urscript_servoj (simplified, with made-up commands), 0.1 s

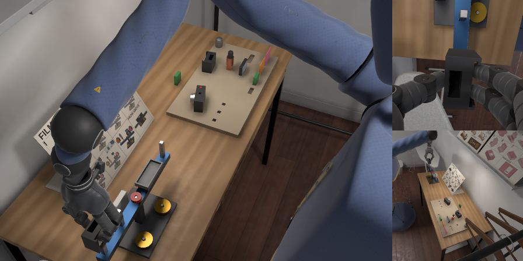R joints 114 -12 -103 98 -69 21 4, 542 336 246, -1 0 -100, -96 -29 1, 28, tips 0 -25 176, 15 26 177, -15 25 177. Torso joints 713. Base. Camera 21 590 1156, 43 -52 -73, -77 -64 0
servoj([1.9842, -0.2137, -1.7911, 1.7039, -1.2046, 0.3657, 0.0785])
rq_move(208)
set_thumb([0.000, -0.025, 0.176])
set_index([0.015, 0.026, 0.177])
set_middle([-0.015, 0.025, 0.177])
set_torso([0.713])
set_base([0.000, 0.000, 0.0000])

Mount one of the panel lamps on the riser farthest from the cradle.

servoj([1.9777, -0.2156, -1.7955, 1.7047, -1.2019, 0.3586, 0.0798])
rq_move(233)
set_thumb([0.000, -0.008, 0.170])
set_index([0.015, 0.012, 0.173])
set_middle([-0.015, 0.010, 0.173])
set_base([0.000, 0.000, 0.0001])
